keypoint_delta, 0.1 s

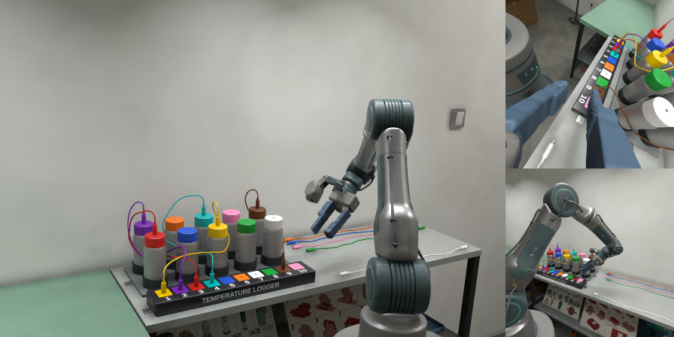R 213 524 1500, -59 66 -45, -66 -8 75, 36. Base. Camera 691, 1 22 98, 100 -3 0

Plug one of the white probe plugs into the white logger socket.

R568545524473474493477475508 B500500500
